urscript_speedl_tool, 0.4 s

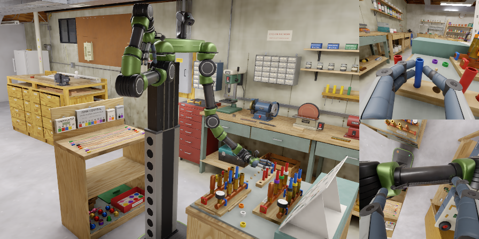R -147 90 1393, 0 100 0, -30 0 -95, 126, tips 0 -75 146, 12 74 147, -12 74 147. L 646 792 1708, 87 8 -48, -48 0 -88, 13, tips 0 15 146, 12 -15 147, -12 -14 148. Base. Camera 1733, 1 27 96, 100 -3 0

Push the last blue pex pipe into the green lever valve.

speedl(in_tool([0.000, 0.000, 0.000, 0.00, 0.00, 0.00]), a=5) # right
rq_move(0) # right
set_thumb([0.000, 0.000, 0.000]) # right
set_index([0.000, 0.000, 0.000]) # right
set_middle([0.000, 0.000, 0.000]) # right
speedl(in_tool([0.058, 0.002, -0.005, -0.02, 0.00, 0.00]), a=5) # left
rq_move(255) # left
set_thumb([0.000, -0.076, -0.052]) # left
set_index([0.000, 0.057, -0.033]) # left
set_middle([0.000, 0.056, -0.036]) # left
set_base([0.000, 0.000, 0.000])
